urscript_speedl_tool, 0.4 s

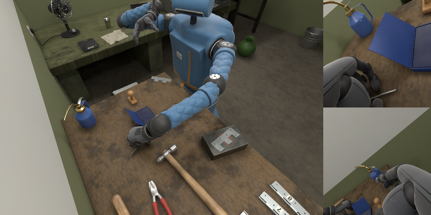R -97 412 861, 27 27 -93, -96 18 -22, 96, tips 17 -13 122, 29 106 123, 6 107 125, -18 107 121. L -120 674 375, -1 100 0, 97 1 -23, 7, tips 18 -29 107, 25 -61 108, 6 -44 75, -13 -40 67. Camera 675, -3 76 65, 100 4 0

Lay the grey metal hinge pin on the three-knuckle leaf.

speedl(in_tool([0.000, 0.000, 0.000, 0.00, 0.00, 0.00]), a=5) # right
rq_move(0) # right
set_thumb([0.000, 0.000, 0.000]) # right
set_index([0.000, 0.000, 0.000]) # right
set_middle([0.000, 0.000, 0.000]) # right
set_ring([0.000, 0.000, 0.000]) # right
speedl(in_tool([-0.001, 0.001, 0.005, 0.00, 0.00, 0.00]), a=5) # left
rq_move(243) # left
set_thumb([0.000, -0.007, -0.002]) # left
set_index([0.000, 0.004, -0.001]) # left
set_middle([0.000, 0.000, 0.001]) # left
set_ring([0.000, 0.000, -0.001]) # left
